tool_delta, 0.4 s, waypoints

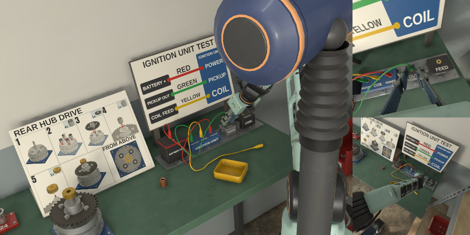R 117 792 1357, -34 77 53, 85 1 53, 23. Base. Camera 861, -6 49 87, 99 12 0

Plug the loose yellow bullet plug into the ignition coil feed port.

R498499478500499498504 B500500500
